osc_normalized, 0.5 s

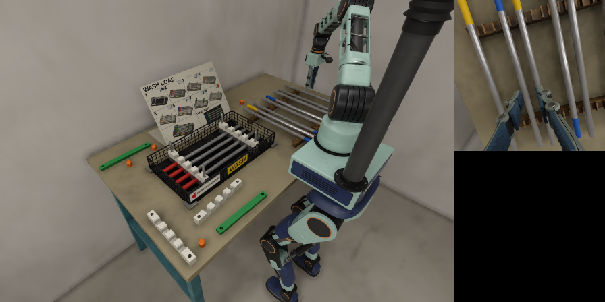R 407 -486 133, 0 1 -100, -1 100 1, 27. Base. Camera -180 715 752, 55 -52 -65, -70 -71 -1

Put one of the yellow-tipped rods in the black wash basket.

[-0.054, -0.524, -0.134, -0.002, 0.007, 0.014, 0.60, 0.000, 0.000, 0.000]
